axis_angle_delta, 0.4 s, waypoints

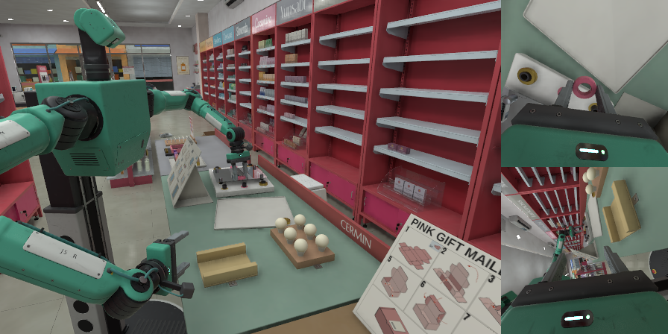R 412 -350 183, 22 96 -16, 0 -16 -99, 74. L 472 406 117, 12 -14 -98, -79 -61 0, 45. Base. Camera 646 -1005 618, -8 95 -30, 100 8 -2

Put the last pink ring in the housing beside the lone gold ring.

right position: 0.0 0.0 0.0; rotation: 0.99 0.13 0.04 0.1
left position: 0.2 7.0 -2.3; rotation: -0.80 -0.60 0.00 3.3; gripper: 3.5
base: 0.0 0.0 0.0
